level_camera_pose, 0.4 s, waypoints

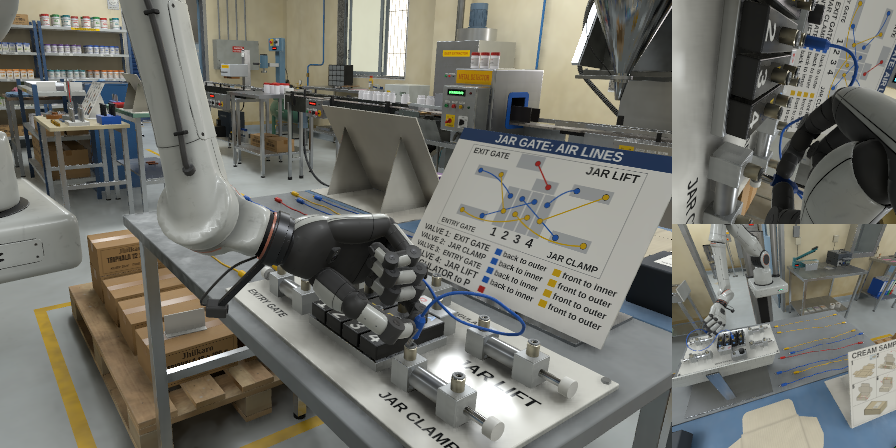R 109 304 571, 75 45 -49, 54 2 84, 0, tips 24 51 154, 28 77 157, 9 64 89, -14 62 79, -31 59 72. Base. Camera 390, 1 29 96, 100 -2 0
R527576393575545451554502584000t500500500i500500500m500500500r500500500l500500500 B500500500

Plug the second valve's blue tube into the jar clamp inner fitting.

R527576393575546452554501584000t506522488i502481487l501500500
